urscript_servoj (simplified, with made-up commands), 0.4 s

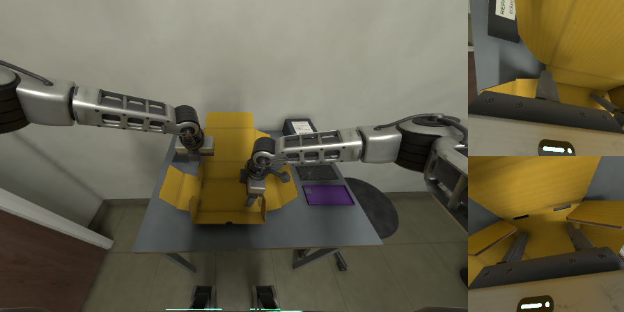R joints 77 26 -107 99 -104 62 -14, 393 -50 816, 0 14 -99, -100 -1 0, 78. L joints 95 28 -119 96 -102 59 -108, 488 117 880, 23 -1 -97, -2 -100 0, 0. Torso joints 440. Base. Head 0 48. Camera 117 0 1312, 67 0 -74, 0 -100 0
right: servoj([1.3380, 0.4596, -1.8606, 1.7275, -1.8164, 1.0871, -0.2437])
right: rq_move(75)
left: servoj([1.6658, 0.4923, -2.0725, 1.6831, -1.7768, 1.0232, -1.8784])
left: rq_move(255)
set_torso([0.440])
set_base([0.000, 0.000, 0.0000])
set_head([-0.0013, 0.8366])

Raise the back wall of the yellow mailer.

right: servoj([1.3163, 0.4535, -1.8706, 1.7029, -1.8279, 1.0669, -0.2472])
right: rq_move(74)
left: servoj([1.6725, 0.5377, -2.1373, 1.9036, -2.0376, 1.0141, -1.6005])
set_base([0.000, 0.000, -0.0001])
